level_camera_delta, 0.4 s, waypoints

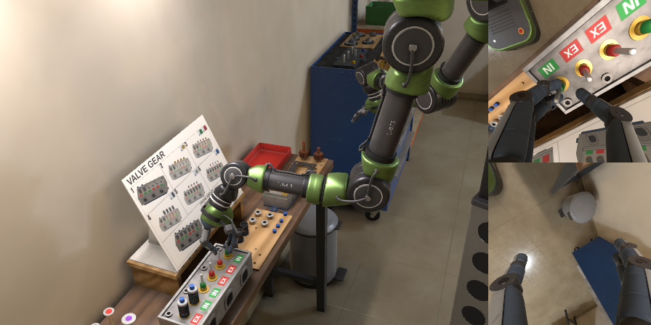R 439 909 1800, -12 96 26, -67 -27 69, 126, tips 0 -75 146, 12 74 147, -12 74 147. L -134 906 1100, 2 100 0, -92 1 -38, 19, tips 0 18 145, 12 -20 149, -12 -17 148. Base. Camera 1867, -4 50 87, 100 8 0

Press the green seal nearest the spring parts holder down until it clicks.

R498500500499499499500 L508469506499500502494t500500500i500512497m500498500 B500500500
